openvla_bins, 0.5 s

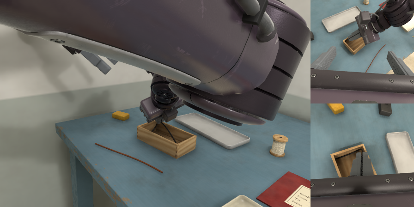R 13 42 749, -8 45 89, 86 -42 28, 2. L -114 -101 654, 71 67 21, -3 32 -95, 110. Camera 345, 5 -94 -33

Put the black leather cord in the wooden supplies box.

126 141 126 133 146 137 0 128 128 128 128 128 128 255
